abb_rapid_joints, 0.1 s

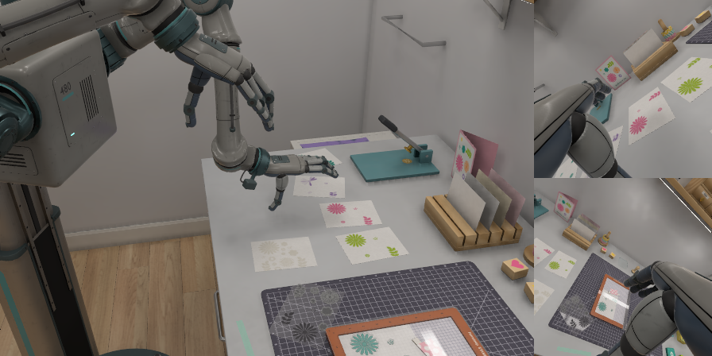R joints 155 59 56 112 81 85 -168, 493 -180 1192, 0 0 -100, 98 22 0, 93, tips 15 -10 122, 21 103 119, 4 105 123, -13 105 119, -28 101 98. L joints 120 9 21 115 17 79 -49, 561 170 835, 36 17 -92, -84 -38 -40, 93, tips 15 37 105, 21 -131 99, 4 -132 103, -13 -132 99, -32 -124 76. Torso joints 799. Camera 700 -842 1508, -19 83 -52, 98 21 -2
T_ROB_R: MoveAbsJ [154.7,59.1,56.5,112.5,81.0,84.6,-168.3], vmax, fine, tool0;
T_ROB_R: g_MoveTo 93.1;
T_ROB_R: Set_thumb [14.9,-9.7,122.0];
T_ROB_R: Set_index [21.3,103.4,119.1];
T_ROB_R: Set_middle [3.9,105.1,122.9];
T_ROB_R: Set_ring [-12.5,105.4,119.5];
T_ROB_R: Set_little [-28.4,101.5,98.4];
T_ROB_L: MoveAbsJ [120.5,8.9,21.3,115.0,16.6,78.6,-48.9], vmax, fine, tool0;
T_ROB_L: g_MoveTo 93.1;
T_ROB_L: Set_thumb [14.6,36.7,105.1];
T_ROB_L: Set_index [21.4,-130.8,99.1];
T_ROB_L: Set_middle [3.8,-131.8,102.7];
T_ROB_L: Set_ring [-12.8,-132.3,99.3];
T_ROB_L: Set_little [-31.9,-124.1,76.3];
Set_torso [799.5];

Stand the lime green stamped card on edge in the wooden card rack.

T_ROB_R: MoveAbsJ [154.7,59.1,56.5,112.4,81.1,84.6,-168.2], vmax, fine, tool0;
T_ROB_L: MoveAbsJ [114.7,6.6,29.4,100.3,34.4,72.0,-60.9], vmax, fine, tool0;
T_ROB_L: Set_thumb [14.8,37.0,104.6];
T_ROB_L: Set_index [21.3,-130.9,99.0];
T_ROB_L: Set_ring [-12.7,-132.5,98.8];
T_ROB_L: Set_little [-31.8,-123.9,76.0];
